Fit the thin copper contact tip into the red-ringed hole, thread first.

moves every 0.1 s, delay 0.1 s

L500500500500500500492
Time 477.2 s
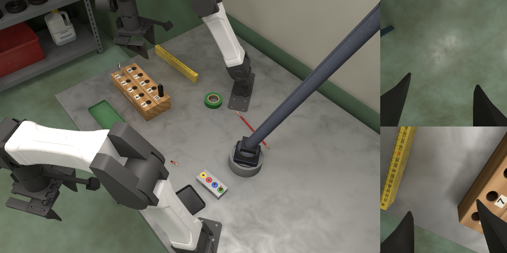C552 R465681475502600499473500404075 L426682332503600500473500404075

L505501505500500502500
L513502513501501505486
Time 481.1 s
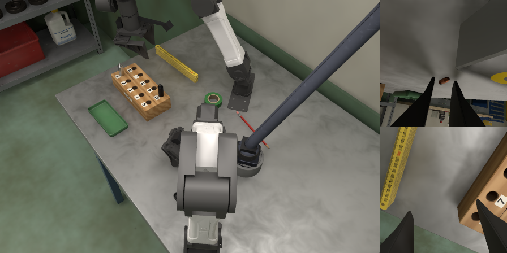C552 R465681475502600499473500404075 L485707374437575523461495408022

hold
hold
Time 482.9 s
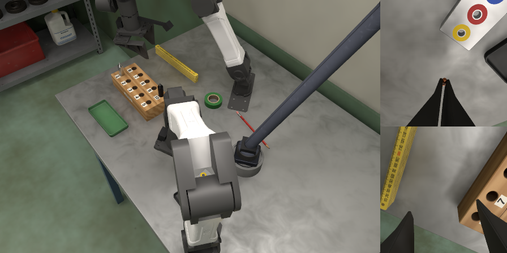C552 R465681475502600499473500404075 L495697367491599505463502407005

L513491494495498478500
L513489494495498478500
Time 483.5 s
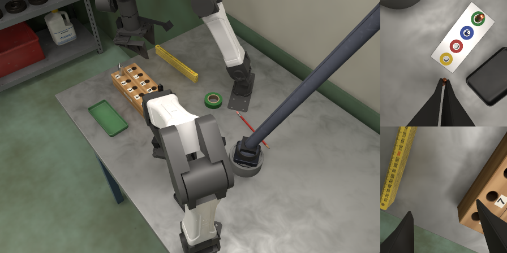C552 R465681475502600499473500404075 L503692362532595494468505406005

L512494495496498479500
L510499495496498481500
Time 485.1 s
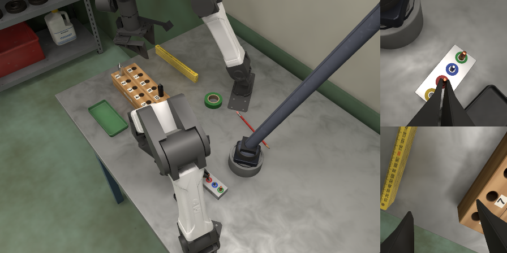C552 R465681475502600499473500404075 L511694359569571484473504404005

L501503500
hold
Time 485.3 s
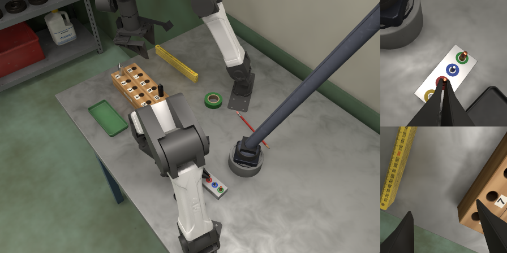C552 R465681475502600499473500404075 L511694359569570483473503404005

hold
L501501501
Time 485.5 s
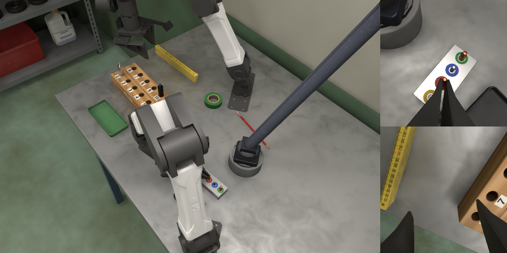C552 R465681475502600499473500404075 L511695359570570483473503404005

hold
L501501501
hold
L501501501
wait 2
L502502502
L503503502
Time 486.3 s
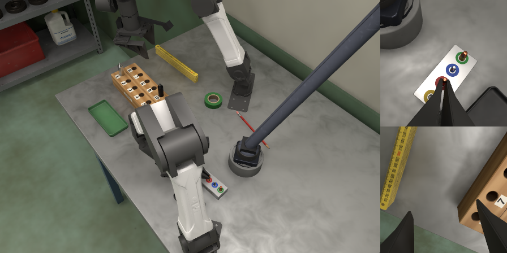C552 R465681475502600499473500404075 L511695359570570483473503404005

L502504502
L501504501
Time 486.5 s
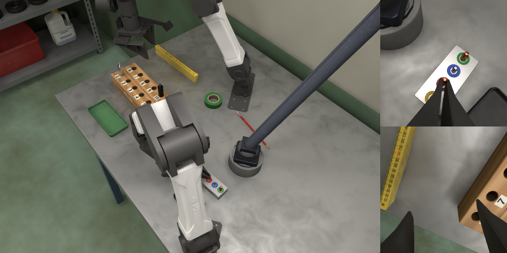C552 R465681475502600499473500404075 L512695359570570483473503404005

L501506501
L501508501
hold
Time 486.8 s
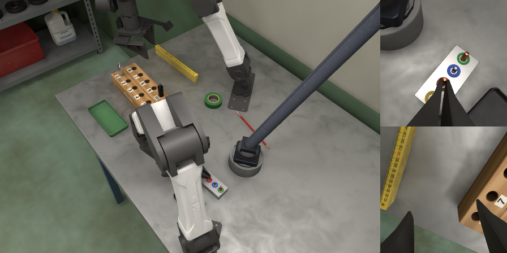C552 R465681475502600499473500404075 L512695359570569483473503404005

L500507500
hold
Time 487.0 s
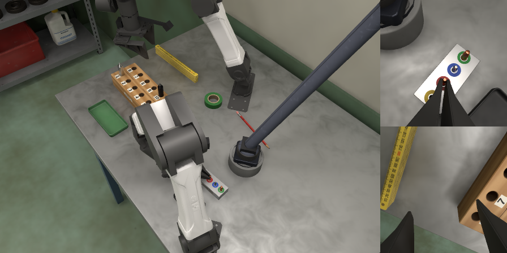C552 R465681475502600499473500404075 L512696359570569483473503404005

hold
L501504500
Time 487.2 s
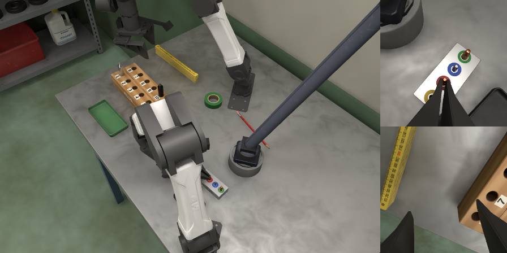C552 R465681475502600499473500404075 L512697359570569483474504404005

L500505501500500500512
hold
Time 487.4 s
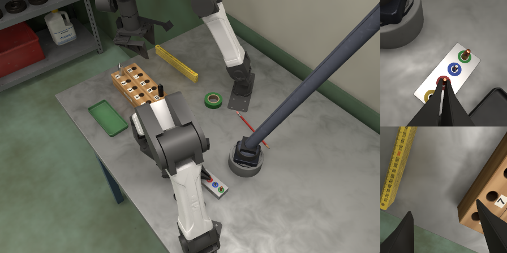C552 R465681475502600499473500404075 L512697359570569483473504404005

hold
hold
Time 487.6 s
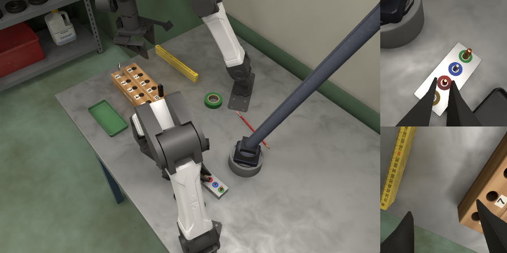C552 R465681475502600499473500404075 L512697359570569484474504404017

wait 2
L496498501500501501500
L490493503501501502500
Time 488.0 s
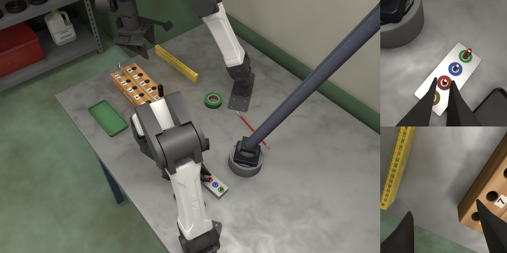C552 R465681475502600499473500404075 L512697359570569484474504404017

L477486511504501504500
L466482517507500505500
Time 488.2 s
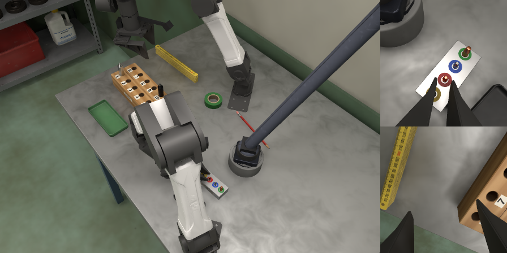C552 R465681475502600499473500404075 L510696360569570483473504404017

L465483518508500506500
L473487512506500504500
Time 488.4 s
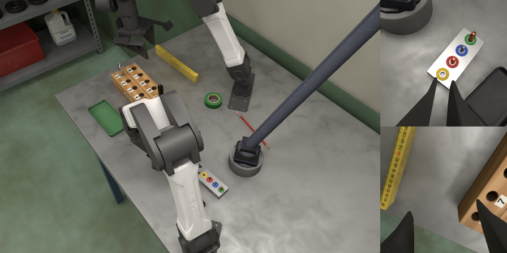C552 R465681475502600499473500404075 L503692364567574488473509404017

L485493506503500502500
L493497502
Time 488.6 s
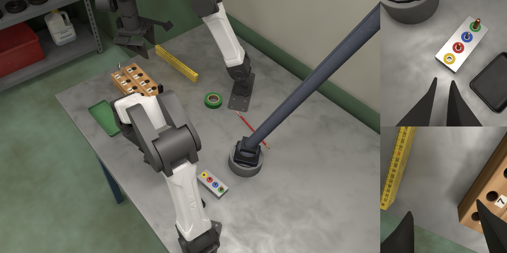C552 R465681475502600499473500404075 L499690366565576491473511404017

hold
hold
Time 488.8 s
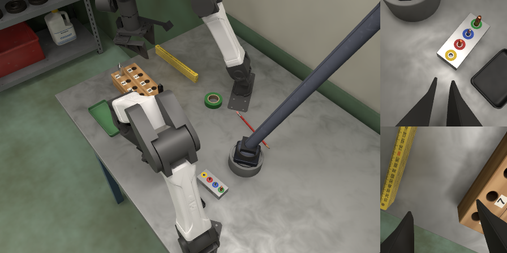C552 R465681475502600499473500404075 L498690366565576491473512404017

hold
hold
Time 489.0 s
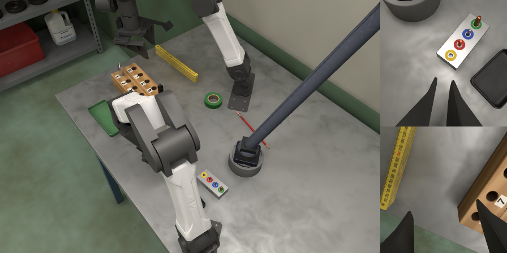C552 R465681475502600499473500404075 L498690367565576491473512404017

hold
hold
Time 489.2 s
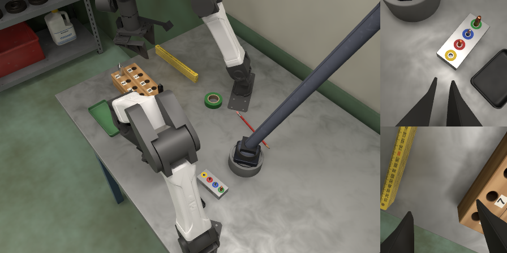C552 R465681475502600499473500404075 L498690367565576491473512404017

hold
hold
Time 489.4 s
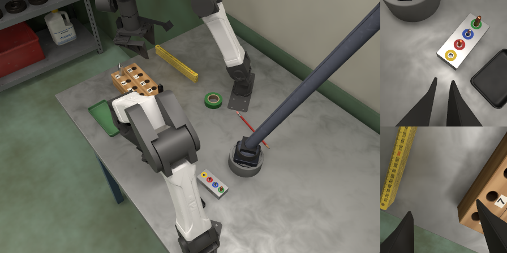C552 R465681475502600499473500404075 L498690367565576491473512404017

done
